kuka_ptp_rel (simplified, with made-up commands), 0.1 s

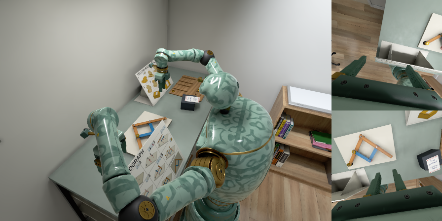R joints 133 44 -106 94 -106 118 7, 501 -243 317, 1 0 -100, 2 -100 0, 32. L joints 152 64 -117 108 163 -129 89, 417 343 345, 0 0 -100, 0 -100 0, 110. Torso joints 277. Base. Camera 63 645 937, 33 -71 -63, -90 -43 1

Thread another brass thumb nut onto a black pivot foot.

R: PTP_REL {A1 0.04, A2 0.31, A3 -0.03, A4 0.16, A5 -0.02, A6 -0.03, A7 -0.11}
L: PTP_REL {A1 0.12, A2 -0.20, A3 0.01, A4 0.15, A5 0.11, A6 0.07, A7 0.25}
SET_base({forward -1.6, left -5.2, turn_left 0.00})
